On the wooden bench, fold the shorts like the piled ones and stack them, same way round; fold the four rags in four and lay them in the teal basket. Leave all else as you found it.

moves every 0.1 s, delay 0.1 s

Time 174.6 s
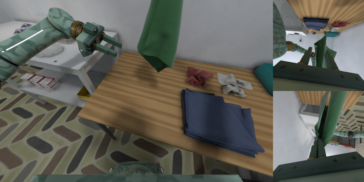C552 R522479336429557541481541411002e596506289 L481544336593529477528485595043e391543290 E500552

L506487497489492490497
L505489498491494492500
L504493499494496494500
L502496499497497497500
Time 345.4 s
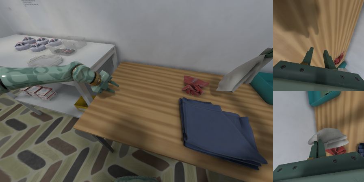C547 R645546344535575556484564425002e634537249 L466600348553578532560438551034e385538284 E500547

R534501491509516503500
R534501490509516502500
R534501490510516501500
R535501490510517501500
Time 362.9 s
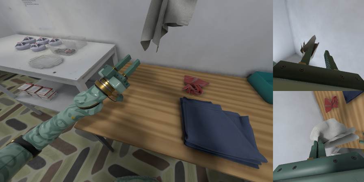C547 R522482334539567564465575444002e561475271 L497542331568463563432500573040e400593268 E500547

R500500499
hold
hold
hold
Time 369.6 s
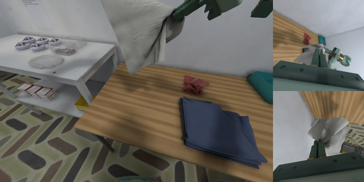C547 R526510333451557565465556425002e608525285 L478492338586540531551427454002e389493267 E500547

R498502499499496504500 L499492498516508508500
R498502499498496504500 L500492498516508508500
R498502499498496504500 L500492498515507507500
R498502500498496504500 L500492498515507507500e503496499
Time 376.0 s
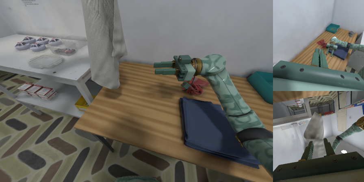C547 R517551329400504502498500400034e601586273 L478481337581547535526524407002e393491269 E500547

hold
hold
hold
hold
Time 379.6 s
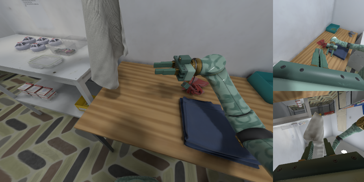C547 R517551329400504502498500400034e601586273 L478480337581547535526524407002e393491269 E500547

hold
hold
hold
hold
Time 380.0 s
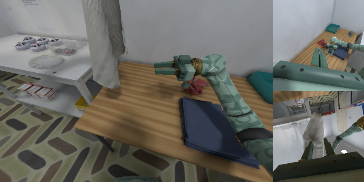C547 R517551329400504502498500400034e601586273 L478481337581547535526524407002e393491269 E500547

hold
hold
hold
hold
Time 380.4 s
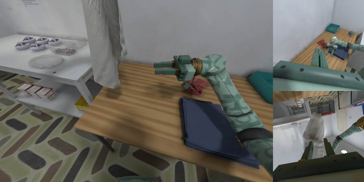C547 R517551329400504502498500400034e601586273 L478480337581547535526524407002e393491269 E500547

hold
hold
hold
hold
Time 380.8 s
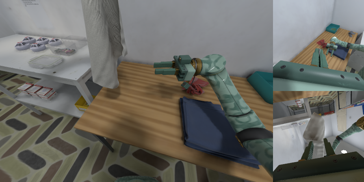C547 R517551329400504502498500400034e601586273 L478480337581547535526524407002e393491269 E500547

hold
hold
hold
hold
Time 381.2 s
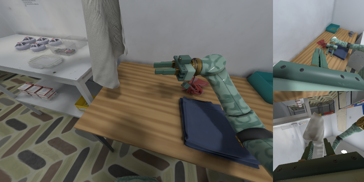C547 R517551329400504502498500400034e601586273 L478480337581547535526524407002e393491269 E500547

hold
hold
hold
hold
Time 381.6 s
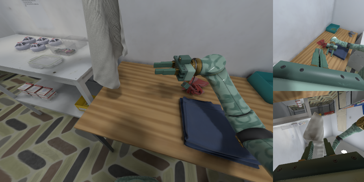C547 R517551329400504502498500400034e601586273 L478480337581547535526524407002e393491269 E500547

hold
hold
hold
hold
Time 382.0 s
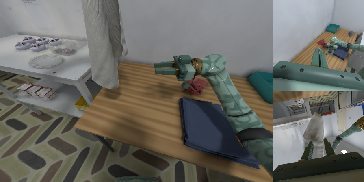C547 R517551329400504502498500400034e601586273 L478481337581547535526524407002e393491269 E500547

hold
hold
hold
hold
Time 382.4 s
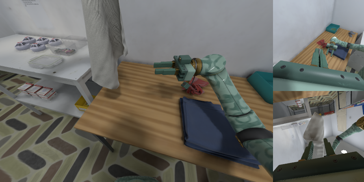C547 R517551329400504502498500400034e601586273 L478480337581547535526524407002e393491269 E500547

hold
hold
hold
hold
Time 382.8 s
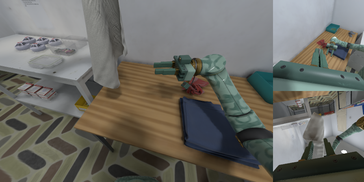C547 R517551329400504502498500400034e601586273 L478481337581547535526524407002e393491269 E500547

R500498500500501500500 L501499500500498500500
R501496501500502500500 L502499500500495500500
R502494502500503501500 L504499501501492500500
R502493502501504501500 L505499502501489500500e500495495
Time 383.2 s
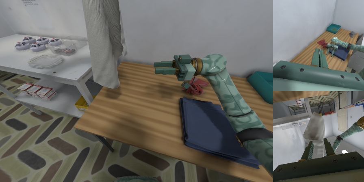C547 R517550330400504504496500400034e601585273 L478481337580547537529524407002e394490268 E500547

R502493502500504500500 L505499502500488500500e501496497
R502493503500504500500 L505499502500488500500e502496497
R502494503500504501500 L505499502500488500500e504495498
R502493503500504501500 L506499502501488500500e505494498
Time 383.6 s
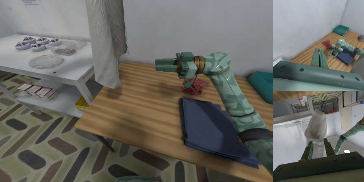C547 R518547331400503509491500400034e602585272 L480481338572547551545524414002e394488267 E500547

R502493503500504500500 L506499502501488500500e506494499
R501493503501504500500 L505499502500488500500e507494500
R501493503501504501500 L505499502500488500500e508494500
R502493503500505501500 L505500502500488500500e509494500
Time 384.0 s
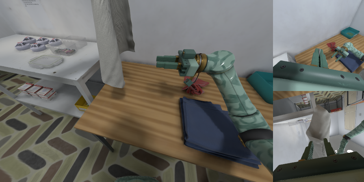C547 R519545333401503515485500401034e602585272 L483481340562547563559524423002e396486266 E500547

R502493502500505500500 L505499502500488500500e510494501
R502493503500504500500 L505499502500488500500e512493502
R502493503500504501500 L505499502500488500500e513493503
R501493503500504501500 L505500503500488500500e514494504
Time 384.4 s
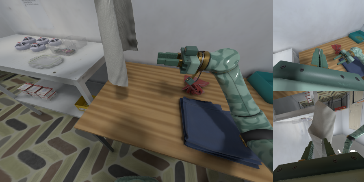C547 R520542334402502522478500402034e603584272 L485480341550547573572524435002e401483267 E500547

R501493503500504500500 L506500503500488500500e515494505
R502493503500504500500 L506499502501488500500e516494505
R502493503501504500500 L505499502501487500500e517495505
R502493502501504501500 L505500502500487500500e519495505
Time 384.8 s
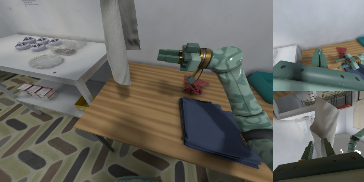C547 R520539336404501528472500404034e604583272 L487481343536547581583524449002e407481269 E500547

R502493503500505501500 L505499503500488500500e519495505
R502493503500505500500 L505499502500488500500e520495504
R502493502500504500500 L505500502500488500500e521494502
R502493503500504501500 L505499503500488501500e522494502
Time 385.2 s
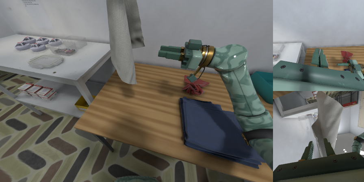C547 R521536338406501535465500406034e604582273 L489481344520547586591524466002e415479271 E500547

R502493503500504501500 L505499502500488501500e523496503
R501494502500504500500 L505500502501488500500
R501495502501503500500 L504500502501490500500
R501495501501502500500 L503499501500493500500
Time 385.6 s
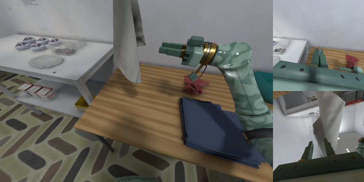C547 R522534339409500541459500409034e605581273 L492481345504547588595525483002e425476272 E500547

R500497500
hold
hold
L500499499
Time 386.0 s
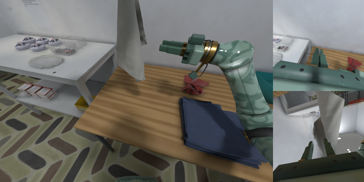C547 R522533339409500542458500409034e605581273 L492481346498547588596525489002e429475271 E500547

hold
hold
hold
hold
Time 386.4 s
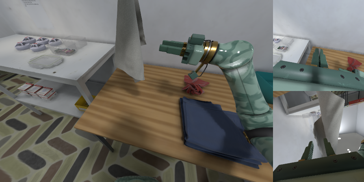C547 R522533339409500542458500409034e605581273 L492480346499547588596525488002e429475271 E500547

hold
hold
hold
hold
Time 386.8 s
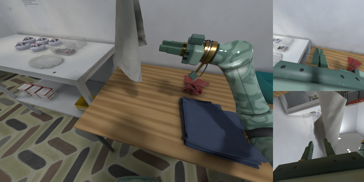C547 R522533339409500542458500409034e605581273 L493480346499547588596525488002e429475271 E500547

hold
hold
hold
hold
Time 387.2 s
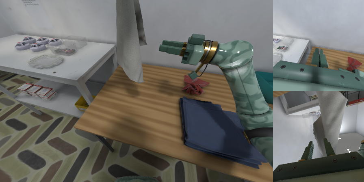C547 R522533339409500542458500409034e605581273 L493480346499547588596525488002e429475271 E500547

hold
hold
hold
hold
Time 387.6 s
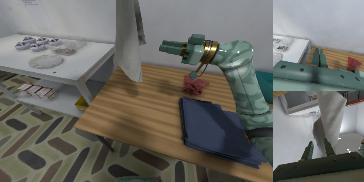C547 R522533339409500542458500409034e605581273 L492480346499547588596525488002e429475271 E500547

hold
hold
hold
hold
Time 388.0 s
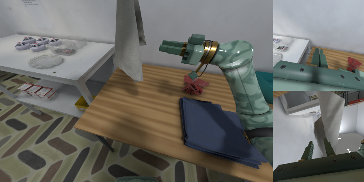C547 R522533339409500542458500409034e605581273 L492480346499547588596525488002e429475271 E500547

hold
hold
hold
hold
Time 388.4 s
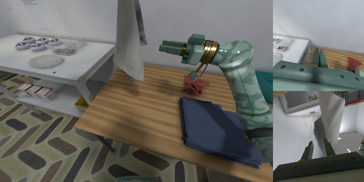C547 R522533339409500542458500409034e605581273 L493480346499547588596525488002e429475271 E500547

hold
hold
hold
hold
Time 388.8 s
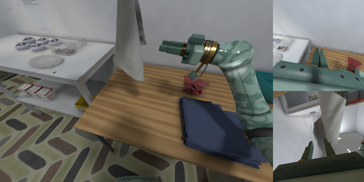C547 R522533339409500542458500409034e605581273 L493480346499547588596525488002e429475271 E500547

hold
hold
hold
hold
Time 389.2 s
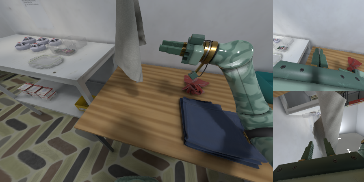C547 R522533339409500542458500409034e605581273 L493480346499547588596525488002e429475271 E500547

hold
hold
hold
hold
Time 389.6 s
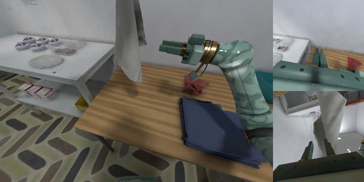C547 R522533339409500542458500409034e605581273 L493480346499547588596525488002e429475271 E500547

hold
hold
hold
hold
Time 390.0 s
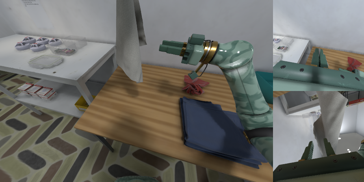C547 R522533339409500542458500409034e605581273 L493480346499547588596525488002e429475271 E500547

hold
hold
hold
hold
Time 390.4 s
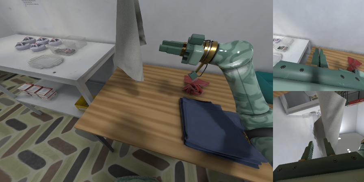C547 R522533339409500542458500409034e605581273 L493480346499547588596525488002e429475271 E500547

hold
hold
hold
hold
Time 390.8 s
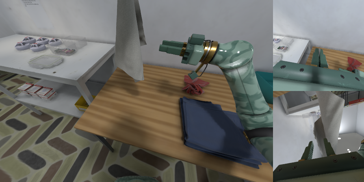C547 R522533339409500542458500409034e605581273 L493480346499547588596525488002e429475271 E500547

hold
R498500504
R495500509
R491500514
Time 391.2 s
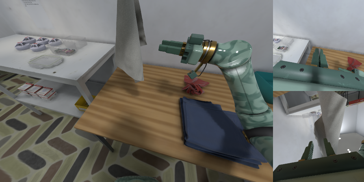C547 R521533342409500542458500409034e604581275 L493480346499547588596525488002e429475271 E500547

R488500517
R486500517500499500500
R485500514
R484500511
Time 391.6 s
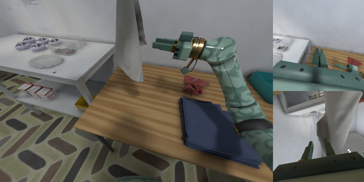C547 R516533348409500541459500409034e599580279 L493480346499547588596525488002e429475271 E500547

R482500509
R481500509
R481500508500500500497
R483500505
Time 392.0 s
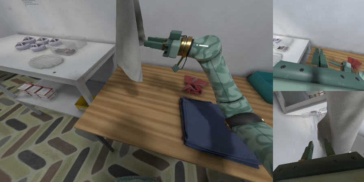C547 R508533353409500541459500409033e593579284 L493480346499547588596525488002e429475271 E500547

R488499503
R493499501
hold
hold
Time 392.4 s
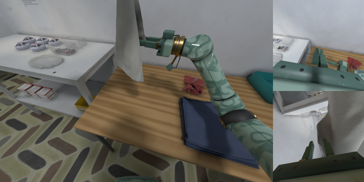C547 R504533354409500541459500409031e589578287 L493480346499547588596525488002e429475271 E500547

hold
hold
hold
R500500499500500500485
hold
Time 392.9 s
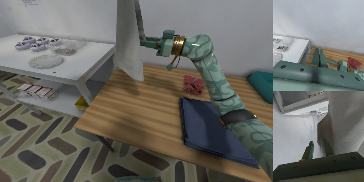C547 R504533354409500541459500409031e589578287 L493480346499547588596525488002e429475271 E500547

hold
hold
R500499500500500500484
hold
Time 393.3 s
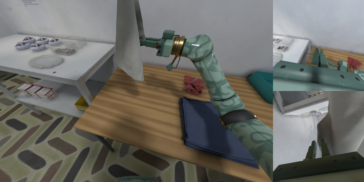C547 R504533354409500541459500409016e589578287 L492480346499547588596525488002e429475271 E500547

R500499499
hold
hold
hold
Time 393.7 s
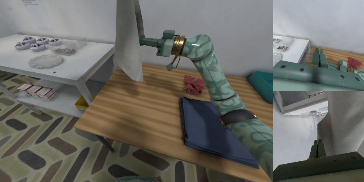C547 R504533354409500541459500409002e589578287 L493480346499547588596525488002e429475271 E500547

R501500499 L500500499
R504502497499499498500 L499503497500502500500
R509503494498498495500 L498507494499506499500
R514505490497498491500 L497511491498510499500
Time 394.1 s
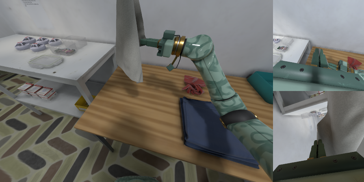C547 R504534354408501540460500408002e590578286 L492481345500547588596525487002e428476271 E500547

R517507488496497489500 L497514489498512499500
R520507487495496488500 L497515487498513498500
R519505487495495488500 L497516488497513498500
R518505487495496488500 L497516488497514499500
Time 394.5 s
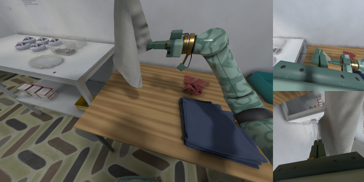C547 R512536349408517536464500407002e599572285 L491487341515549586593522471002e416480273 E500547

R518505487496496488500 L497516488497514499500
R517504486496496488500 L497516488497514499500
R517502486496496488500 L498516488498514499500
R516501486496496488500 L498516488498513498500
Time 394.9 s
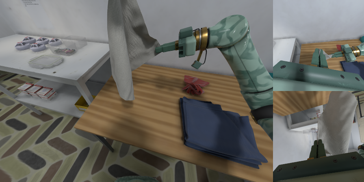C547 R520539343411535529469500405002e606563284 L490494336533552579585519451002e405488276 E500547

R516501486497496488500 L497516488497513498500
R515500486497496488500 L497515488497514499500
R515500486497495487500 L497516488497514499500
R514500486497495487500 L497516488498514499500
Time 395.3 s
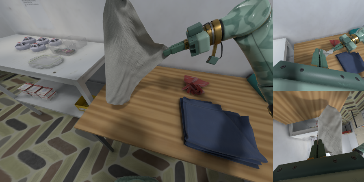C547 R526539337417552522475500403002e611555282 L489501331549553569574516435002e396497277 E500547

R513499486497496488500 L497516488498514499500
R513498485497496488500 L497516488497514498500
R513498485497496487500 L497516488497514498500
R512497486498496487500 L497516488498513499500
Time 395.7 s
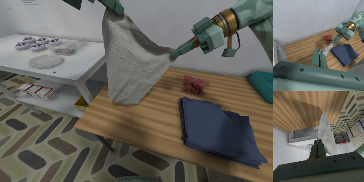C547 R532539331427567514481500402002e613546282 L488509326563554555559512420002e389506277 E500547

R512496485498496488500 L497516488498513499500
R511495484498496488500 L497516488497514499500
R510495485499496487500 L497516489497514499500
R510495485499496487500 L497516488498514499500
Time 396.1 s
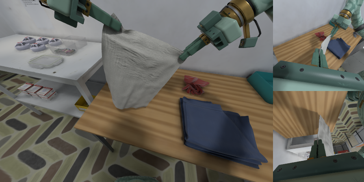C547 R537537325440580508487500401002e614537282 L486516321574555539542508410002e384515277 E500547

R510494485498496487500 L497516488498514499500
R509493485499496487500 L497515488497514499500
R508492485499496487500 L495515488497513499500
R507492485499496487500 L494516488498513499500
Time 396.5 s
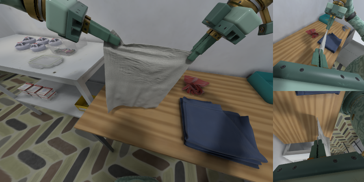C547 R541535318456590503493500400002e613528282 L486523316582554521522504403002e381523278 E500547

R507492485500497487500 L494515489498513500500
R506493487500498488500 L494512491498511501500
R506494491499498491500 L494509493498508501500
R505496496
